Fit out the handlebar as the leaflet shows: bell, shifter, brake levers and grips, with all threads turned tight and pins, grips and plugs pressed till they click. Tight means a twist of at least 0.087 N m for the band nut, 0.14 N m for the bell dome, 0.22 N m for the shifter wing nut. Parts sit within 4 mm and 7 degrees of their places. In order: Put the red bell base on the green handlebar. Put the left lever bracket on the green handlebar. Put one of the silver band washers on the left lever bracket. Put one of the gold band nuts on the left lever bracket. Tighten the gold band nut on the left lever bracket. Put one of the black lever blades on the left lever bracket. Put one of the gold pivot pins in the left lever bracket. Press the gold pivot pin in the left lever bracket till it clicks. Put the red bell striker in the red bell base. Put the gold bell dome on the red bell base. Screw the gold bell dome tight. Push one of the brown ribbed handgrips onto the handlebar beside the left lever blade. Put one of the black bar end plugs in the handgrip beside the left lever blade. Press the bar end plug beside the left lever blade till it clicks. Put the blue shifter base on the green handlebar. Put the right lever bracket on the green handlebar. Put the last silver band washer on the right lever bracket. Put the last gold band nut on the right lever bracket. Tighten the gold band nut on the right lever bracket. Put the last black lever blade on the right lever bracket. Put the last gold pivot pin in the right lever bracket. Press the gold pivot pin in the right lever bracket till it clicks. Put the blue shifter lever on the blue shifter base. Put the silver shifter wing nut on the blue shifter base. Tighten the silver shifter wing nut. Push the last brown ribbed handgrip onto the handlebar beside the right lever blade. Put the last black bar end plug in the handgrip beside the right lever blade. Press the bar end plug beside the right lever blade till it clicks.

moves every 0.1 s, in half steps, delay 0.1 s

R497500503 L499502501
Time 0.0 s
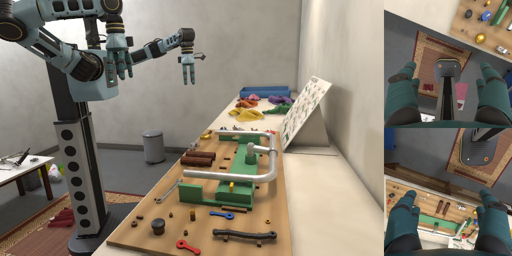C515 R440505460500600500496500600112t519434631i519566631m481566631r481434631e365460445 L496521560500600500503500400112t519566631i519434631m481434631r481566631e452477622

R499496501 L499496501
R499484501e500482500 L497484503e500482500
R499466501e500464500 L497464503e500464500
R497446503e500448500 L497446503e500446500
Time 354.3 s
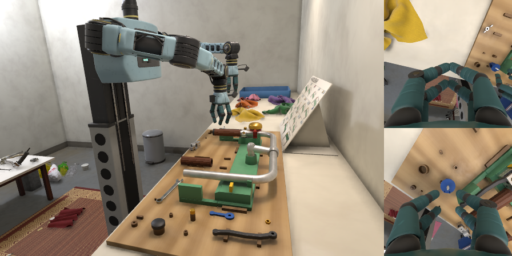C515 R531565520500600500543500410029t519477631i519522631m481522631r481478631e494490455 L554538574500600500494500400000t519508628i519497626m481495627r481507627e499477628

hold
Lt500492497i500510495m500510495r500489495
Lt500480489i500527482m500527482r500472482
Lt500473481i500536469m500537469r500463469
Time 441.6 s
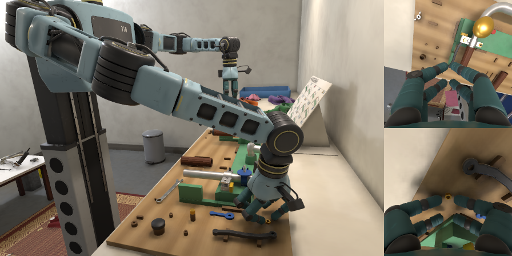C515 R535586368493598520405500469016t519484609i519516609m481516609r481484609e469501359 L541538510500600500494500400003t519512630i519492628m481491629r481511629e485477564

Lt500474482i500534470m500535470r500465471
Lt500481488i500525480m500526480r500474481
Rt500505500i500495500m500495500r500505500 Lt500488493i500517488m500518488r500482488
Lt500494497i500509494m500510494r500490494
Rt500505500i500495500m500495500r500505500 Lt500500501i500500501m500501500r500499500
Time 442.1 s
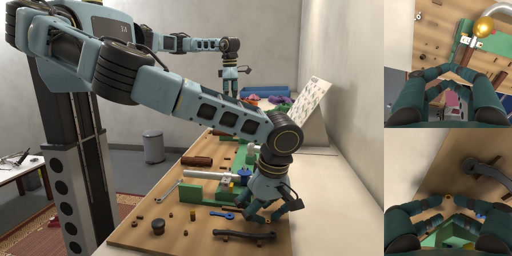C515 R535586368493598520405500469015t519485609i519516609m481515609r481485609e469501359 L541538510500600500494500400000t519507628i519498625m481496626r481506626e485477564

Rt500505500i500495500m500495500r500505500 Lt500504503i500494503m500494503r500505503
Rt500505500i500495500m500495500r500505500 Lt500504502
Rt500505500i500495500m500495500r500505500 Lt500501500i500498501m500498501r500502501
Rt500501500i500500499m500495500r500505500 Lt500487492i500518489m500519489r500482489
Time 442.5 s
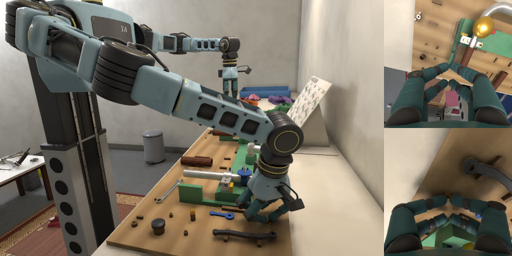C515 R535586368493598520405500469002t519492609i519509609m481509609r481491609e469501359 L541538510500600500494500400002t519511630i519493628m481492628r481509629e485477564

Rt500501499i500497498m500499499r500501499 Lt500475484i500532475m500534474r500467475
Rt500502497i500495496m500498497r500502497 Lt500476484i500532472m500533472r500467472
Lt500483490i500524482m500525481r500475482
Rt500504498i500494497m500497498r500503498 Lt500489494i500516489m500517489r500482489
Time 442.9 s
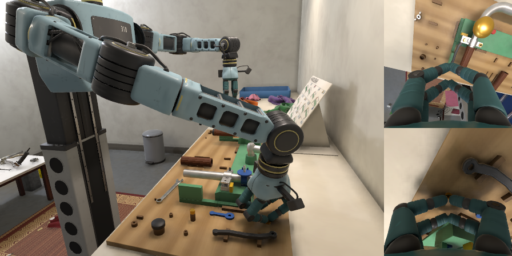C515 R535586368493598520405500469001t519492609i519509609m481507609r481493609e469501359 L541538510500600500494500400000t519507627i519498625m481496626r481506626e485477564

Rr500503498 Lt500495498i500508495m500509495r500491495
Lt500501501i500499500m500499500r500500501
Lt500504503i500494503m500495503r500505503
hold
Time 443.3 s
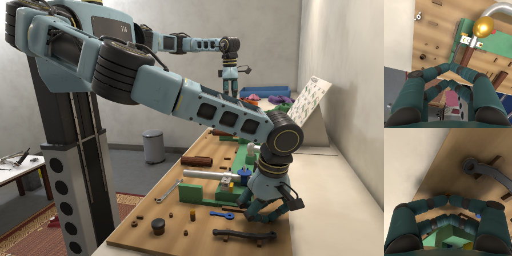C515 R535586368493598520405500469000t519492609i519509609m481506608r481494608e469500359 L541538510500600500494500400000t519509628i519496626m481494627r481507627e485477564

Lt500500501i500500501m500501500r500500499
Lt500486492i500519488m500520488r500480488
Lt500475483i500534474m500534473r500466474
Lt500477484i500531474m500531473r500468474
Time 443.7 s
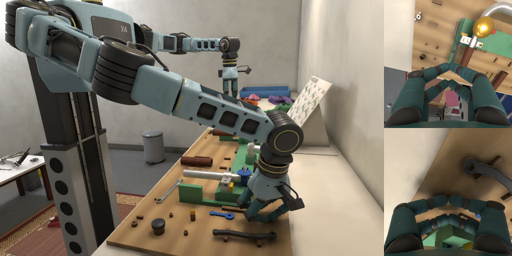C515 R535586368493598520405500469000t519492609i519509609m481506608r481494608e469500359 L541538510500600500494500400000t519507628i519497626m481496627r481506627e485477564

R496498504 Lt500484490i500523483m500524482r500476483
R496494504 Lt500490494i500515490m500516489r500484490
R496480504500498500500 Lt500496498i500506497m500507496r500493496
R496460504500496500500 Lt500502501i500497502m500498501r500502501
R494434505499492499500 Lt500504503i500493504m500495503r500506503
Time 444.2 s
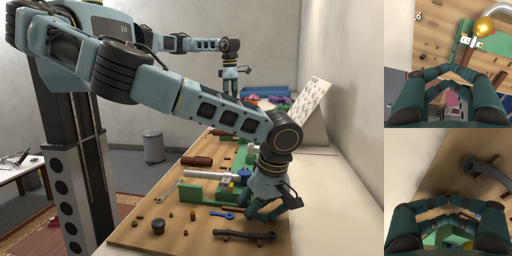C515 R535585369493598520405500469000t519493609i519509610m481506608r481494608e469500358 L541538510500600500494500400000t519508628i519497625m481495627r481506626e485477564

R492410510499490499500 Lt500503502i500494503
R490392512499484499500 Lt500497499i500503499m500504499r500496499
R486382518499478499500 Lt500483491i500523486m500523486r500477486
R479394527499464499500 Lt500473483i500536472m500536471r500464472
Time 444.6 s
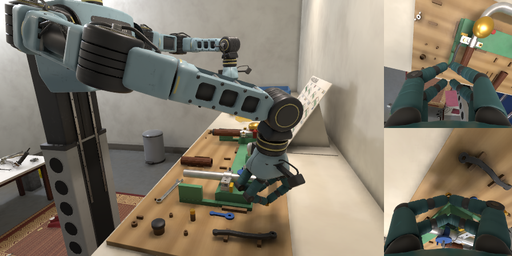C515 R534573369493598518407500464000t519493609i519509610m481506608r481494608e467493351 L541538510500600500494500400002t519511630i519493628m481492629r481510629e485477564

R473416538497450497500 Li500532474m500532473
R464448552496430498500 Lt500483489i500524482m500524481r500475482
R456472562496416498500 Lt500489494i500516490m500516489r500483490
R452490569496404501500 Lt500495498i500507496m500508496r500492496
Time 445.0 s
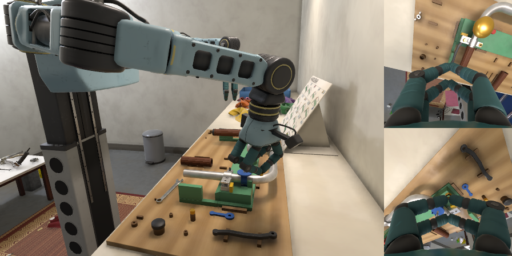C515 R531558374492599515418502443000t519493609i519509610m481506608r481494608e464486346 L541538510500600500494500400000t519507628i519498626m481496627r481506627e485477564

R450498570496400501500e508490506 Lt500501501i500498501m500499501r500501501
R449508571497398503500e514494512 Lt500504502i500494502m500495502r500505502
R449520571500400506500 Li500495502
R450534570501402507500 Lt500498499i500502498m500503498r500498498
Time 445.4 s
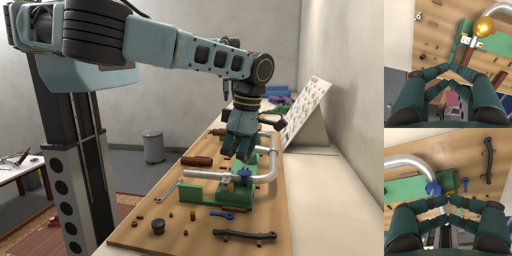C515 R523557384486599506458499409000t519493609i519509610m481506608r481494608e466485347 L541538510500600500494500400000t519510629i519495627m481493628r481508628e485477564

R453546567502408509500 Lt500484492i500521487m500521487r500479487
R461546555502424509500 Lt500474483i500534472m500535472r500465473
R470540541501444507500 Li500531475m500531474r500468475
R482526528501466504500 Lt500484489i500523483m500524482r500476483
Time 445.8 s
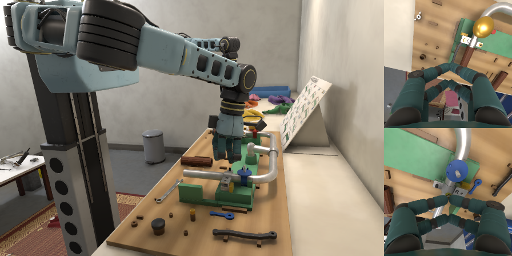C515 R516563394481598498508499400000t519493609i519509610m481506608r481494608e469487352 L541538510500600500494500400000t519507628i519497625m481496626r481506626e485477564

Lt500490494i500515490m500516489r500484490
Rt500502498i500494495 Lt500496498i500506497m500507496r500493496
Lt500502502i500497502m500498501r500502501
Lt500504503i500493504m500495503r500506503
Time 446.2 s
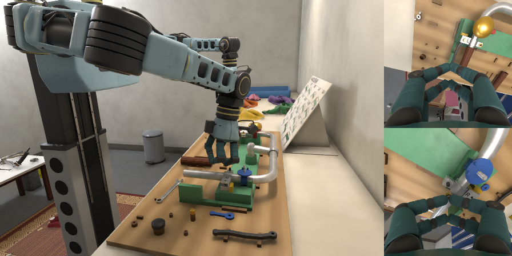C515 R513566397480598495523500403000t519493609i519509610m481506608r481494608e470488354 L541538510500600500494500400000t519508628i519498625m481495627r481506626e485477564

Lt500503502i500494503
Lt500496499i500503499m500504499r500496499
Lt500483491i500522486m500523486r500477487
Lt500473483i500535472m500536472r500464473
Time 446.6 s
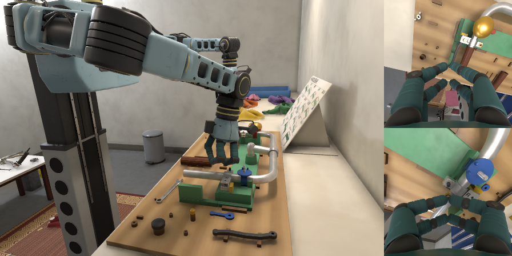C515 R513566397480598495523500403000t519492609i519509609m481506608r481494608e470488354 L541538510500600500494500400002t519510630i519493628m481492629r481510629e485477564

R499502501 Lt500477484m500532473r500468474
Lt500483489i500524482m500525481r500475482
Lt500489494i500516490m500517489r500483489
Lt500496498i500507496m500508495r500492496
Lt500502501i500498501m500499500r500501500
Lt500504502i500494503m500495502r500505502
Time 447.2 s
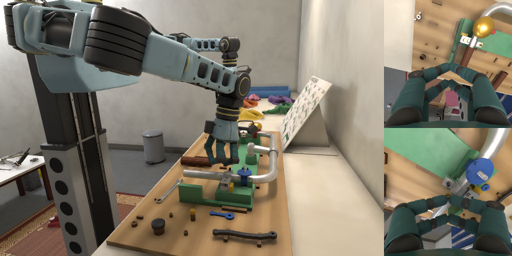C515 R513567397480598495523500403000t519492609i519509609m481506608r481494608e470488354 L541538510500600500494500400000t519508628i519497626m481495627r481506627e485477564

hold
Lt500498499i500502499m500502499r500498499
Lt500484491i500521486m500521486r500479487
Lt500474483i500534472m500535472r500465473
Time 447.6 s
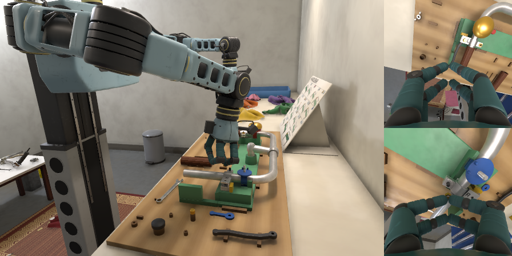C515 R513567397480598495523500403000t519492609i519509609m481506608r481494608e470488354 L541538510500600500494500400000t519509629i519494627m481493628r481508628e485477564

Lm500531474
Lt500484490i500523483m500524483r500476483
Lt500490495i500515491m500516490r500484490
Lt500496498i500506496m500507496r500493496
Lt500503501i500497501m500498501r500502501
Lt500504503i500494503m500495503r500505503
R500502503 Lt500504502
R503502503 Lt500496499i500505499m500505498r500494498
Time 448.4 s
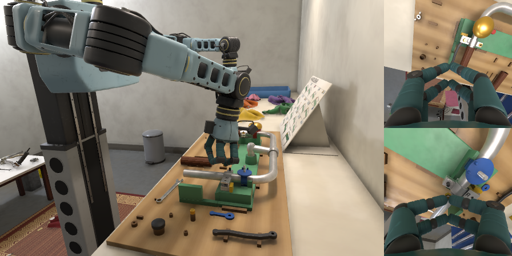C515 R513567397480598495523500403000t519492609i519509609m481506608r481494608e470488354 L541538510500600500494500400000t519510629i519494626m481493628r481508628e485477564

R506502503 Lt500482490i500524486m500524485r500476485
R510504505 Lt500473482i500536471m500536470r500464471
R514506506 Lt500477485i500531475m500531474r500469475
R514508506 Lt500484490i500523483m500524483r500476483
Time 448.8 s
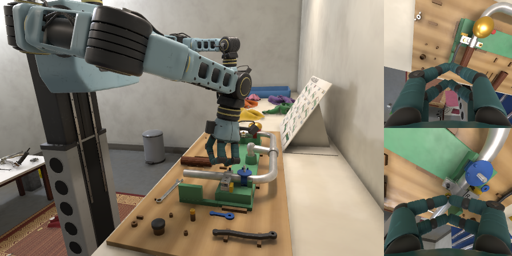C515 R514567397480598495523500403000t519492609i519509609m481506608r481494608e471489354 L541538510500600500494500400000t519507628i519497626m481496627r481506627e485477564

R514508506 Lt500490494i500515490m500516490r500484490
R508508503 Lt500496498i500506496m500507496r500493496
R504510504 Lt500502501i500497501m500497501r500502501
R501510501 Lt500504502i500494502m500495502r500505502
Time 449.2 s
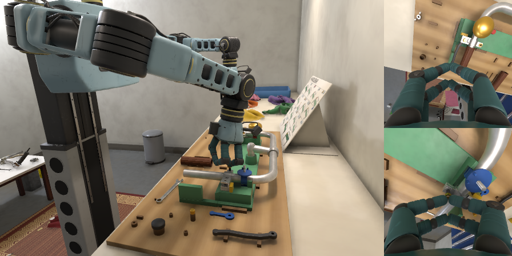C515 R516568398479598495523500403000t519492609i519509609m481506608r481494608e472489356 L541538510500600500494500400000t519508628i519497626m481496627r481506627e485477564

R500510503 Li500495502
R500508503 Lt500496499i500505498m500506498r500494498
Lt500482491i500523486m500524486r500476486
Lt500473482i500536471m500536471r500464471
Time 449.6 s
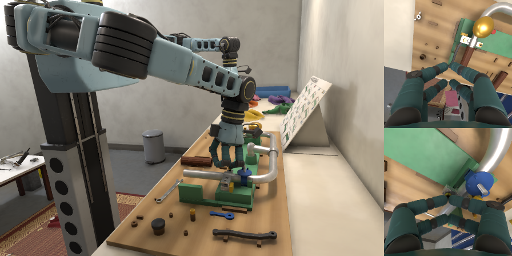C515 R517569398480598495523500403000t519492609i519509609m481506608r481494608e472490357 L541538510500600500494500400001t519510630i519493627m481493628r481509628e485477564

Rt500502499i500496497m500498499r500502499 Lt500477485i500531475m500531474r500468474
Rm500499499r500501499 Lt500483490i500523484m500524483r500476483
Lt500489495i500515491m500516490r500484490
Lt500496498i500506497m500507496r500493496
Lt500502501i500497501m500497501r500502501
Lt500504502i500494503m500495502r500504502
Li500495502r500504502
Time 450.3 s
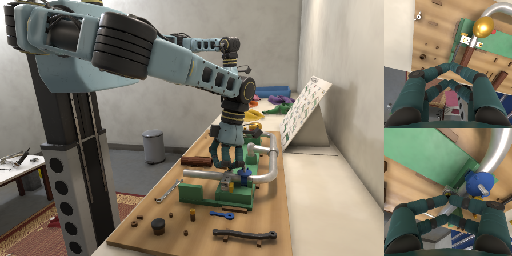C515 R517570398480598495523500403000t519492609i519509609m481507608r481493608e472490357 L541538510500600500494500400000t519509629i519496626m481495627r481507627e485477564

Lt500497499i500503499m500504499r500496499
Lt500483491i500522486m500522486r500477486
Lt500473482i500535472m500535472r500464472
Lt500477484
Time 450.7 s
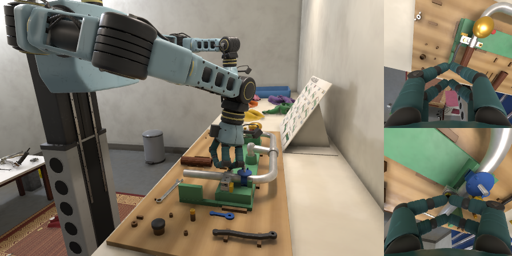C515 R517570398480598495523500403000t519492609i519509609m481507608r481493608e472490357 L541538510500600500494500400000t519507629i519496627m481495627r481507628e485477564

Lt500483490i500524483m500525482r500475482
Lt500489494i500516490m500517489r500483489
Lt500495498i500507496m500508496r500492496
Rr500502499 Lt500502501i500498501m500499501r500501501
Rt500503499i500495497m500498499r500503499 Lt500504502i500494503m500495502r500505502
Li500495502
R498502504500504500500t500503498m500497498 Lt500501500i500499500m500499500r500501500
R498502504500508500500 Lt500487493i500518489m500518489r500481489
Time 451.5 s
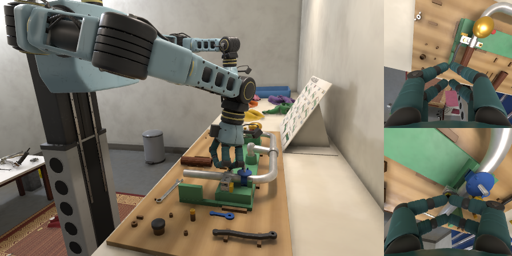C515 R517570398480598495523500403000t519492610i519509609m481507608r481494608e472490357 L541538510500600500494500400002t519511630i519493628m481492628r481510629e485477564

R498502507500532500500r500502498 Lt500475485i500533475m500533475r500466475
R498502513500562500500 Lt500475483i500533472m500533471r500466471
R501502518500598500500 Lt500482489i500524482m500525481r500474481
R503502524499628501500i500494496r500503498 Lt500488493i500516489m500517488r500482488
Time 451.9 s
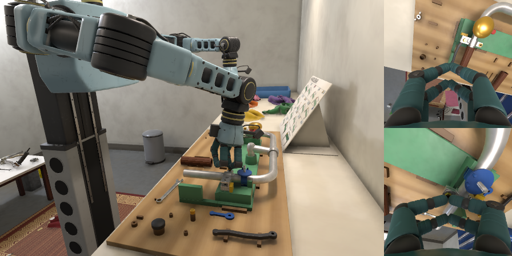C515 R517570399479598498509500400000t519492610i519509609m481506608r481494608e472491356 L541538510500600500494500400000t519507628i519498625m481496626r481506627e485477564

R509502524499646501500t500504497m500496497r500504497 Lt500494497i500508495m500509495r500491495
R513502523499654501500i500493495m500495497r500505497 Lt500501501i500499501m500500501r500500499
R517502522500658500500t500505496i500492494m500495496r500505496 Lt500504502i500494503m500494503r500505502
R520502516500658500500i500491494m500494496r500506496 Lm500495502
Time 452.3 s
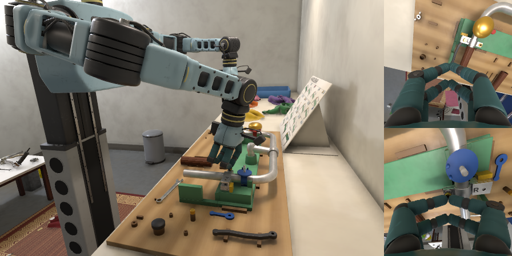C515 R518570402483598512440500420000t519492610i519509609m481506608r481494608e469493354 L541538510500600500494500400000t519508628i519497626m481495627r481507627e485477564

R524502511500660500500t500506495i500491493e474500469 Lt500501500i500498501m500498500r500501501
R525502507500658500500 Lt500487493i500518489m500518489r500482490
R520502504500624500500 Lt500475485i500532475m500533475r500467476
R513502502501578499500 Lt500476483i500532472m500533472r500467472
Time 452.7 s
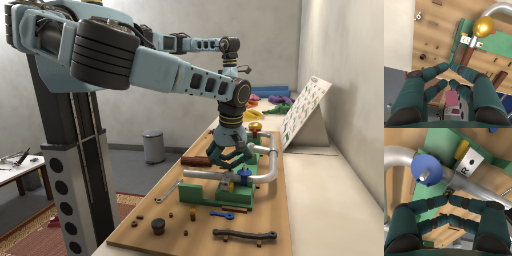C515 R522570404499598520400500495000t519492609i519509609m481506608r481494608e466493350 L541538510500600500494500400000t519508628i519496627m481494627r481507627e485477564

Lt500482489i500524481m500525481r500475481
Lt500489494i500516489m500517489r500482489
Lt500495498i500508495m500509495r500491495
Lt500501501i500499500m500500501r500500501
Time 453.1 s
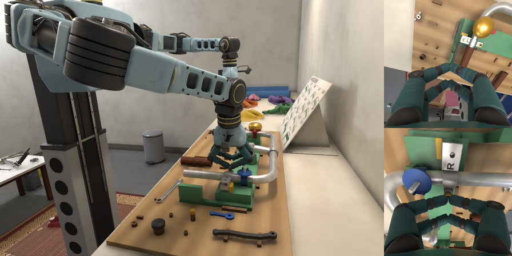C515 R524570404506598520404500528000t519492609i519509609m481506608r481494608e465493348 L541538510500600500494500400000t519507627i519497625m481496626r481506626e485477564

Rt500505496i500491494 Lt500504503i500494503m500494503r500505503
R498502504500498500500t500503498i500496497m500497498r500503498
R498502504500496500500t500499500i500501500m500501500r500499500 Lm500497501r500503501
R496502504500474500500t500497500i500503500m500502500r500498500 Lt500488493i500516491m500517490r500483490
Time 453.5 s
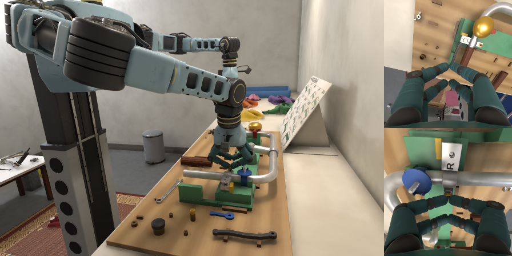C515 R524570404506598520404500528000t519492609i519509609m481506608r481494608e465493348 L541538510500600500494500400002t519511630i519493627m481492628r481510629e485477564

R490502504500438500500t500496500i500504500m500503500r500497500 Lt500476485i500532477m500533476r500467476
R483502502496400498500 Lt500474482i500534471m500534471r500465471
R477502499490372492500i500501500m500503500r500497500 Lt500482488i500526480m500526480r500473480
R478502496488356490500 Lt500488493i500518488m500518488r500481488
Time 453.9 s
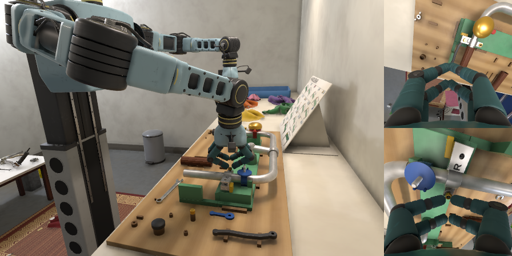C515 R522570404501598521400501502007t519489609i519512609m481509608r481491608e465493349 L541538510500600500494500400000t519507628i519498625m481496626r481506627e485477564

R476502492486346488500 Lt500494497i500509494m500510494r500490494
R479502486488342490500 Lt500500501i500500501m500501500r500499500
R482500481490340495500 Lt500504503i500494503m500494503r500505503
R488500478492340500500m500501501 Lt500504502
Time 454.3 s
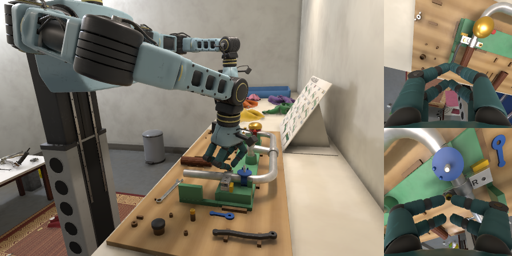C515 R519570403494599511430504429008t519488609i519512609m481511608r481489608e467492351 L541538510500600500494500400000t519508628i519497626m481495626r481507627e485477564

R493500477496342504500r500499501 Lt500502501r500503501
R497500481497372506500e510486508 Lt500488493i500516490m500517490r500483490
R499500490497418506500e508486506 Lt500476485i500532477m500533476r500467476
Lt500474482i500534471m500535470r500465471
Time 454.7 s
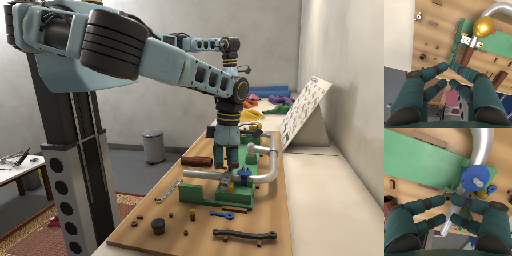C515 R517570399489599500506501400008t519488609i519512609m481511609r481489609e469490353 L541538510500600500494500400000t519509629i519495627m481494628r481507628e485477564

Lt500482489i500525481m500526480r500474480
R499500501500496500500 Lt500488493i500517488m500518487r500481487
Lt500494497i500509495m500510494r500490494
Lt500500501i500499500m500501499r500499499
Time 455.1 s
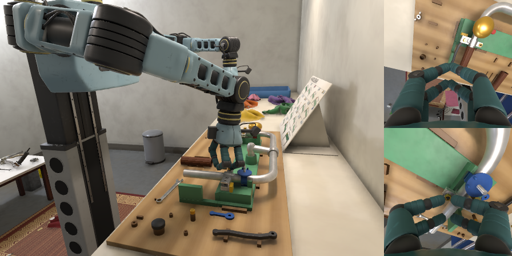C515 R517570398488599497523500403008t519488609i519512609m481512609r481489609e471488354 L541538510500600500494500400000t519507628i519498625m481496626r481506627e485477564

Lt500504502i500493503m500495502r500505502
Rt500505500i500495500m500495500r500505500 Li500494503
Li500496502m500496502r500503502
R500502503500502500500t500505500i500495500m500495500r500505500 Lt500489495i500515492m500515492r500485492
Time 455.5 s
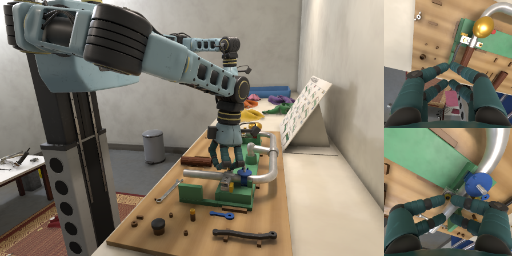C515 R517570398488599497523500403006t519489609i519511609m481511609r481489609e470488354 L541538510500600500494500400002t519511630i519493628m481492628r481510628e485477564

R500502503500506500500t500501500i500499500m500499500r500501500 Lt500477487i500531478m500531479r500469479
R498502504500514500500t500502498i500496497m500497498r500503498 Lt500474482i500535470m500535470r500465470
R497502508500542500500t500504495i500493494m500495495r500505495 Lt500481488i500526480m500527480r500473480
R498502513500574500500t500506495i500492493m500493494r500507494 Lt500487493i500518488m500519487r500480487
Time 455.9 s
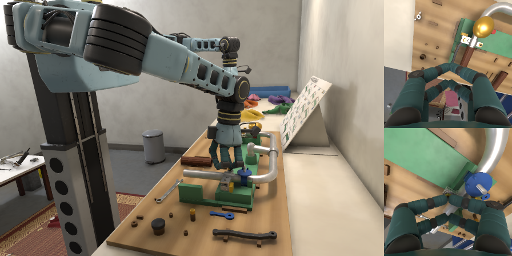C515 R517570398488599498521500402000t519492610i519508610m481507609r481493609e470488354 L541538510500600500494500400000t519507628i519498626m481496626r481506627e485477564

R501502518500608500500 Lt500493497i500510494m500511494r500489494
R505502523497634500500 Lt500499500i500501499m500502499r500498499
R507502523497648500500 Lt500505503i500494503m500494503r500505503
R513502520500656500500 Lt500504502
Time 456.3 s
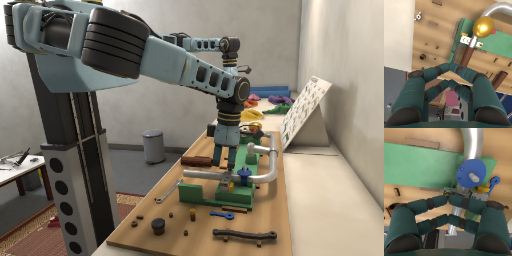C515 R517570400488599504471500404000t519492609i519508609m481506607r481494608e470490353 L541538510500600500494500400000t519508628i519496626m481495627r481507627e485477564

R516502518500658500500
R519502512500660500500 Lt500489494i500515492m500515491r500485491
R521502508500660500500 Lt500477486i500531478m500531477r500469477
R521502505500652500500 Lt500474482i500535470m500535470r500465470
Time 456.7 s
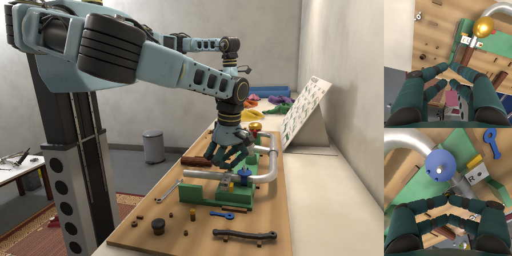C515 R520570403495599511409500459000t519492609i519508609m481506607r481494608e468491352 L541538510500600500494500400000t519509629i519495627m481494628r481508628e485477564

R515502502500610500500 Lt500481488i500526479m500527479r500473480
R507502502500564500500 Lt500487492i500518487m500519487r500481487
Lt500493497i500510494m500511494r500489494
Lt500499500i500501499m500502499r500498499
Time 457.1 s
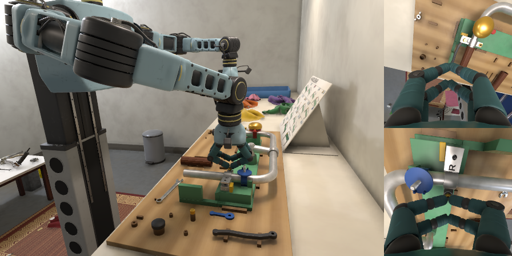C515 R523570404503599512403500524000t519492609i519508609m481506607r481494608e467493351 L541538510500600500494500400000t519507628i519498626m481496626r481506626e485477564

Lt500504503i500494503m500494503r500505503
Lt500504502
Rt500505497i500493495m500495497r500505497
R499500501500498500500t500502499i500497498m500498499r500502499 Lt500490495i500513493m500514493r500487493
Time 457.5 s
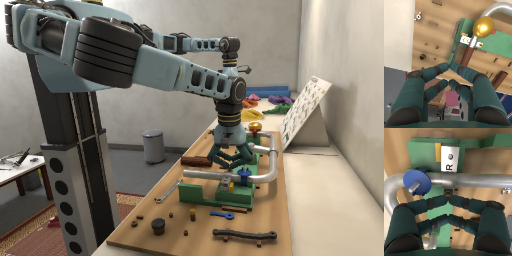C515 R523570404503599512404500528000t519492609i519508609m481506607r481494608e467493351 L541538510500600500494500400001t519511630i519493628m481492628r481509629e485477564

R499500501500492500500t500499500i500501500m500501500r500499500 Lt500478487i500530479m500530479r500470479
R494500503500464500500t500497500i500503500m500503500r500497500 Lt500474482i500535470m500535470r500465470
R489502502500428500500t500496500i500504500 Lt500480487i500527478m500528478r500472478
R481502503497390497500i500502500m500503500r500497500e503486497 Lt500487492i500519486m500520486r500480486
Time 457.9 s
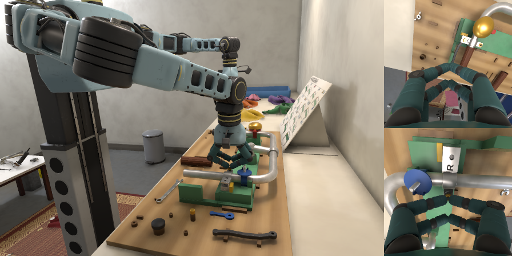C515 R523570404502599512403500523002t519491609i519509609m481507608r481493608e467493351 L541538510500600500494500400000t519507628i519498626m481496626r481506627e485477564

R479502500494366497500t500499500e506484500 Lt500493496i500511493m500512493r500488493
R476502498494350497500m500502501r500498501 Lt500499500i500502499m500503499r500497499
R479502492493344498500m500502501r500498501 Lt500504502i500493503m500494502r500505502
R481502488496342501500 Li500494503m500495502r500505502
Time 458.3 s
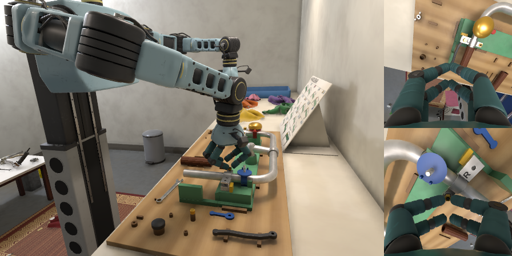C515 R520570403497600509409501459007t519488609i519511609m481510608r481490608e468491351 L541538510500600500494500400000t519508628i519497626m481495627r481507627e485477564

R485500484497342503500 Lm500496502
R490498480500340506500 Lt500490495i500513493m500513493r500487493
R495498480502346509500 Lt500478488i500530480m500530480r500470480
R498500486502384509500 Lt500474483i500535470m500535470r500464471
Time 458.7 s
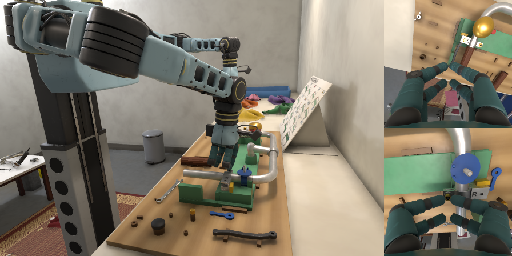C515 R517570400491600502473499404007t519488609i519511609m481511609r481489609e469489353 L541538510500600500494500400000t519509629i519494627m481493628r481508628e485477564

R500500492503432506500 Lt500481488i500527479m500527479r500472479
Lt500486492i500519486m500520486r500480486
R500502500500490500500 Lt500493496i500511493m500512493r500488493
Lt500499500i500502499m500503499r500497499
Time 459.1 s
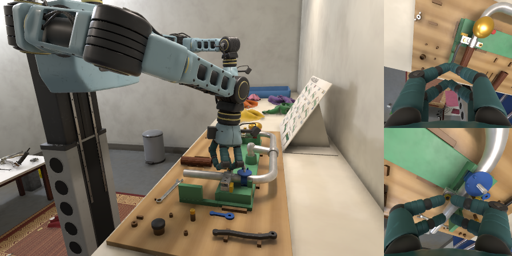C515 R517570398488599498522500403007t519488609i519511609m481511609r481489609e470488354 L541538510500600500494500400000t519507628i519497626m481496626r481506626e485477564

Lt500505503i500494503m500494503r500505503
Lt500504502
hold
Rt500505500i500495500m500495500r500505500 Lt500490495i500513493m500514493r500487493
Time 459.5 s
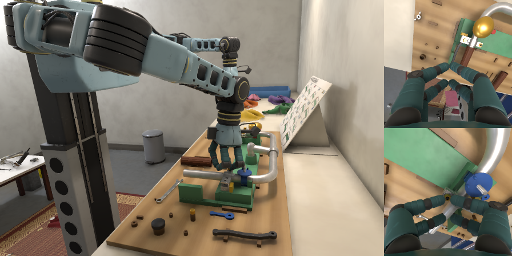C515 R517570398488599497523500403007t519488609i519511609m481511609r481489609e470488354 L541538510500600500494500400002t519511630i519493628m481492628r481509629e485477564

Lt500478487i500530479m500530479r500470479
R498500504500504500500t500505500i500495500m500495500r500505500 Lt500474482i500535469m500535469r500465469
R497500503500506500500t500501500i500499500m500499500r500501500 Lt500480487i500528477m500528477r500471477
R498502504500522500500t500502498i500496497m500498498r500502498 Lt500486492i500520485m500521485r500479485
